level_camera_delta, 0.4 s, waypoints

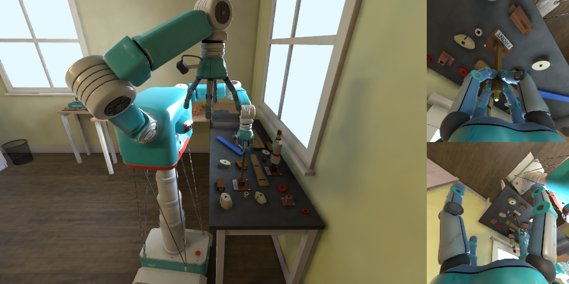R -2 155 524, 0 100 0, 12 0 99, 126, tips 0 -73 123, 72 0 123, 0 72 123, -72 0 123. L 169 514 915, 2 100 -1, -100 2 -1, 5, tips 0 9 122, 10 0 122, 0 -10 122, -9 0 122. Base. Camera 754, 0 45 89, 100 -1 0

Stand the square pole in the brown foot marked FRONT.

R500500500500500500500 L500502500501500500508t500505501i504500501m500495501r496500501 B500500500
